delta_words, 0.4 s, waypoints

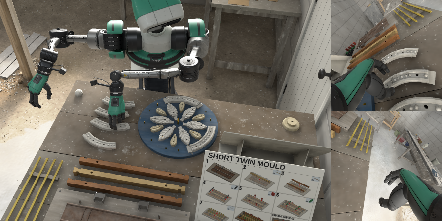R -553 1186 1151, 0 100 1, -59 1 -81, 46, tips 15 16 124, 24 77 125, 6 77 125, -9 40 66, -21 39 59. L -224 1260 1092, 0 100 0, -1 0 100, 47, tips 15 -16 124, 23 -77 126, 6 -78 126, -10 -40 66, -22 -39 60. Base. Camera 1309, 1 73 68, 100 -1 0

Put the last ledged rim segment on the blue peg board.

R right 0 open 1t500500500m500500500r500500500l500500499 L down 26 near 1 tipaway 0 close 8t500495500i500505500m500505500r500500500l500500500
